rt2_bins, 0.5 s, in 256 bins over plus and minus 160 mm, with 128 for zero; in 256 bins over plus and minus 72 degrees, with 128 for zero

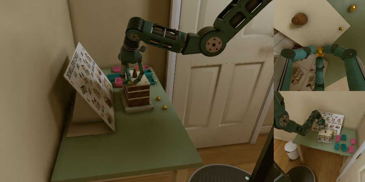R 567 103 955, 0 0 -100, -70 72 0, 21, tips 0 -18 152, 17 10 152, -17 10 152. Base. Camera 254 797 1331, 33 -81 -49, -93 -37 -1

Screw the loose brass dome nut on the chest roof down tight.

0 126 129 125 128 128 202 210 128 127 129 129 129 129 127 128 128 128 128 128
